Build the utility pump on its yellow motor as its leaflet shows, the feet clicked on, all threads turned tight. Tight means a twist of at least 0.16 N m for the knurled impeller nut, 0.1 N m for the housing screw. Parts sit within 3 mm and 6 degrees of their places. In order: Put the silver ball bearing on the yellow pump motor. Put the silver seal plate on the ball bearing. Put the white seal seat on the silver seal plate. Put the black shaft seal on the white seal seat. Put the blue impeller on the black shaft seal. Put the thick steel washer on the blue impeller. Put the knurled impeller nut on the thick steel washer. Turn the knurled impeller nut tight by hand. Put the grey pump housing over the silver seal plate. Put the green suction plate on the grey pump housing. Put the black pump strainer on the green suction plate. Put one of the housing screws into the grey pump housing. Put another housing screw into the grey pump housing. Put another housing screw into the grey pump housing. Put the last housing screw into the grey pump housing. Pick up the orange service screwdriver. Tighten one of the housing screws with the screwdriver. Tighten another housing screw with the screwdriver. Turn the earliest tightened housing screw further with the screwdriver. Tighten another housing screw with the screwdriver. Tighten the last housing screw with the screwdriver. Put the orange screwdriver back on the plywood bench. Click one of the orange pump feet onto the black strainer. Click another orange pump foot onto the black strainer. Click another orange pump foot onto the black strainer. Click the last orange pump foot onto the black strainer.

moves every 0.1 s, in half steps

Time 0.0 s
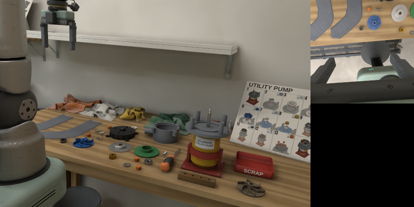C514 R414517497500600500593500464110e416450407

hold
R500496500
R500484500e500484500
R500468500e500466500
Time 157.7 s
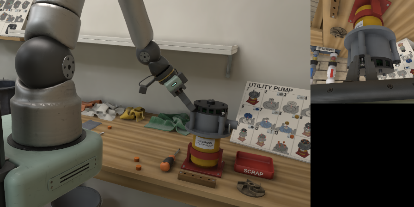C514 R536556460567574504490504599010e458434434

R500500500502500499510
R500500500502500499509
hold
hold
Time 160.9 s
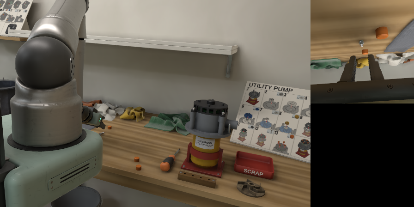C514 R448602527531557576407500537024e434477476

R501540502500502500500
R502534499
R500524500
R500512500
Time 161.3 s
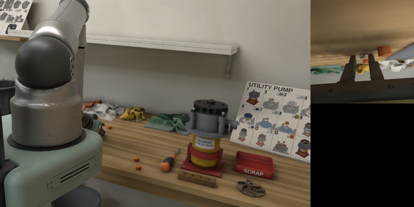C514 R448609527531557576408500538024e433484480

hold
hold
R500500500500500500476
hold
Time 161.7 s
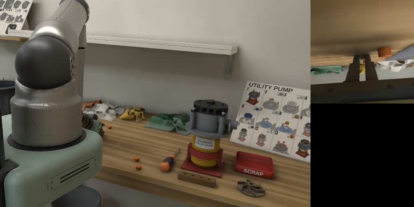C514 R448609527531557576408500538010e433485480

hold
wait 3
R500480500498500501500
R504456498497500504500
R525426492494502510500
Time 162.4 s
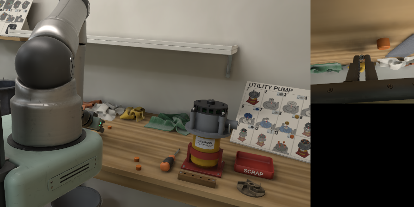C514 R448604527531558575408499538009e434480478

R547408483490504516500
R569404473487504523500
R580414468484504526500
R578432469483506524500e598416416
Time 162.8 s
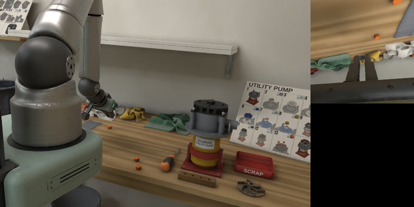C514 R462585522523569569410489541009e451456463

R569448473483506520500e606440421
R564452476485506519500e604454418
R578446471483508524500e596456403
R592440464477510530500e580458394
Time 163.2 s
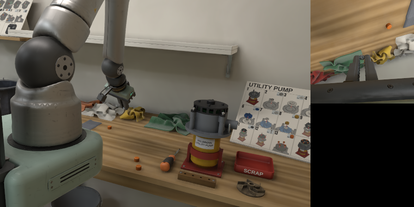C514 R475574517516579560414481547009e472444443

R601438460474510532500
R602440457472512533500e498468443
R602440457469514532500e463478485
R599438460469514532500e459492517
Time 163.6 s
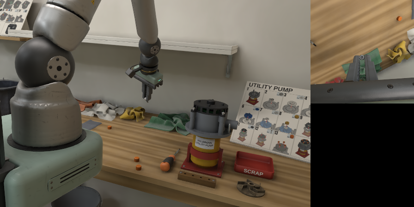C514 R499559506498592540426472561009e475437430

R602440457467516528500e482506530
R605442455464516525500e504522538
R609446453463516524500e518536549
R607446454464516523500e530550559
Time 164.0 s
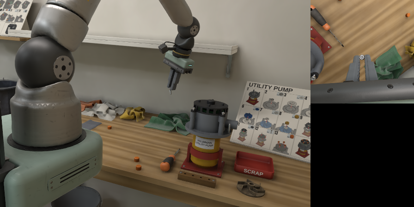C514 R522546496482597517440475576009e474441437

R607448454464516521500e544562563
R609452453464514518500e557578563
R612460451466512517500e572594557
R612470451467512515500
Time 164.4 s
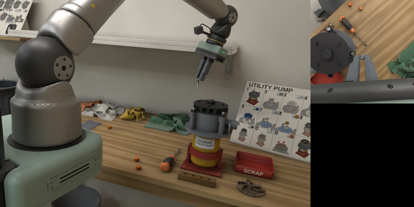C514 R546535486468595495451488587009e486457450

R607492454471510513500
R602512454476510510500
R575542462480508508500
R538572474483506506500
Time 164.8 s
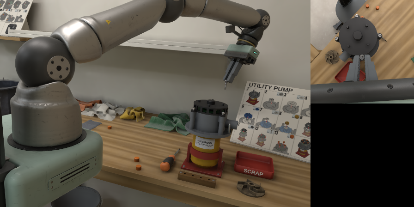C514 R567536476460589480458502591009e509480449

R511574487488504504500
R502554495494502501500
R499528498
R498510501
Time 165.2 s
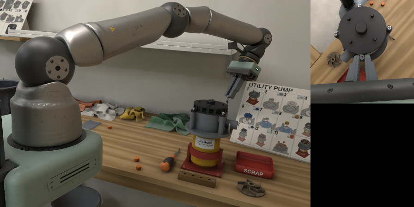C514 R568548474458587475460506591009e512488450

hold
hold
R503506501
R503512501
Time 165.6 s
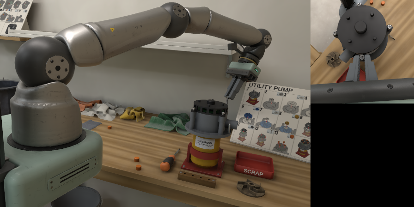C514 R569549474458587475460506591009e512488451

R501516502
R500516500
R500518500
R500520500
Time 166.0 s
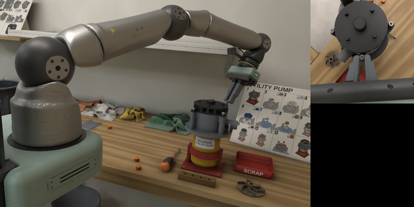C514 R569553474458587475460506591009e512490451

R500520500
R500518500
R500512500
hold
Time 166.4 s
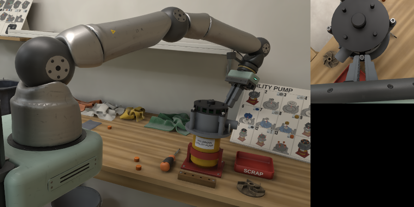C514 R569556474458587475460506591009e512491452

hold
hold
R500500500500500500510
R500500500500500500509
hold
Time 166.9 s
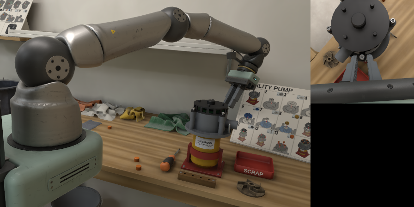C514 R569556474458587476460506591018e512491452

hold
R500488500500502500500
R500468500
R488442495499512494500
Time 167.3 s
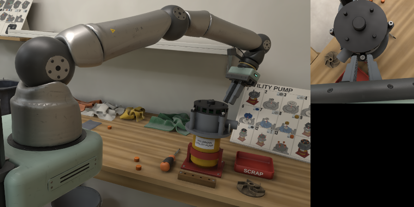C514 R568551474458587476462507592018e512490451

R463422485499530485500
R439426477500544478500
R423458468500552478500
R416486462500556478528
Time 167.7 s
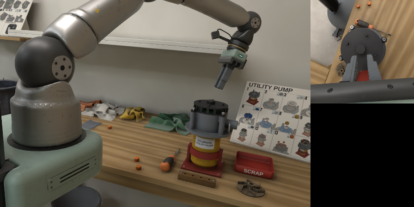C514 R555539469466594489496510599018e493464452

R405504459502566479500
R396516455504578478500e386400457
R393532454508586480500e390410444
R395546457514592484500
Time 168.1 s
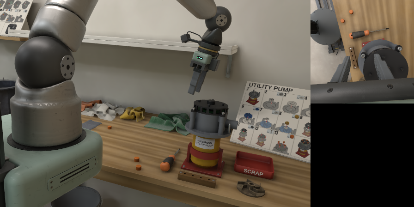C514 R532544460482598511555500584046e468442444

R405566463518596491500
R417586470522596495500
R443594482522582500500
R467586492520566503500
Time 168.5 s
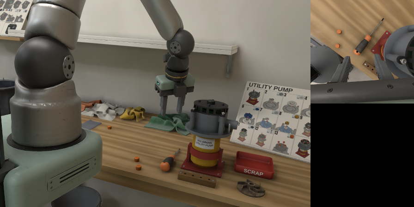C514 R517562455500594534594489531046e460435435

R482582500520558503500
R488586504521554505500
R498594510524554508500
R510598515524552508500
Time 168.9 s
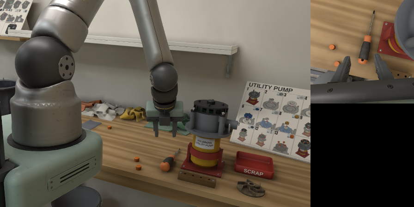C514 R515582456512588546599492488046e472445446

R517596516523546506500
R517586516522536507500
R516562514516524505500
R509536509508512503500
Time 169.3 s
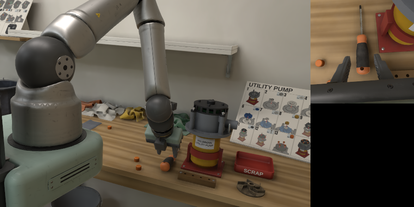C514 R518598459520582553594500465046e486466459

R503516505503504501500
hold
hold
R500502500
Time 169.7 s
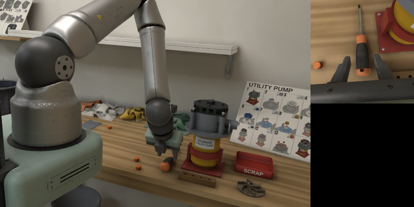C514 R518599459521582553593500464046e487469460

R499514498500502500500
R498526496
R499532498
R500532500
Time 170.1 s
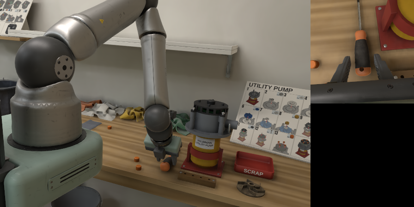C514 R518605459521582553593500463046e489474462

R500528500
R499524498
hold
R500504500
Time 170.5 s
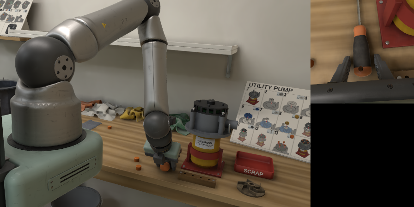C514 R518609459521582553593500463046e491479464

R500500500502500499500
R500500500502500499497
R500500500500500500500
R500500500500500500497
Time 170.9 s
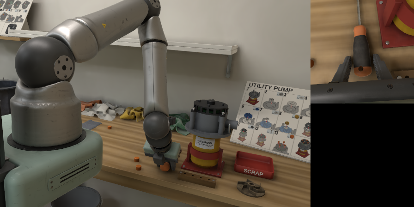C514 R518609459521582554593500463040e491480464

hold
R500500500500500500497
hold
R500500500500500500497
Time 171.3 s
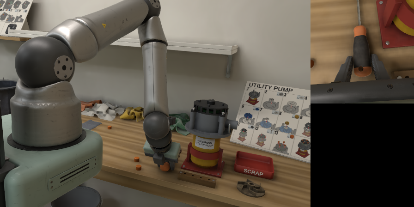C514 R518609459521582554593500463034e491480464

hold
R500500500500500500497
hold
R500500500500500500497
R500500500500500500497
R500500500500500500497
R500500500500500500497
hold
R500500500500500500497
hold
R500490500497498499500
R501474502495498496500
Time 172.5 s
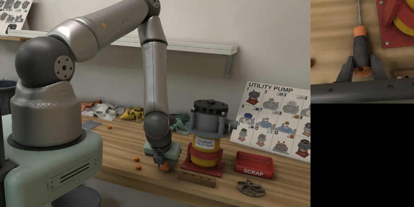C514 R518609459521582554593500463033e490479464

R501450506486488482500
R503424514468472460500e373426516
R506412524453460448500e325422518
R508414529442454444500e312440506
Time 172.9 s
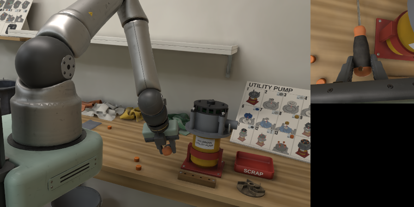C514 R519594462534585540594470485033e466464466

R516422532437452447500e324464498
R519426537432452452500e346484494
R523428544429454458500
R526430552424454465500
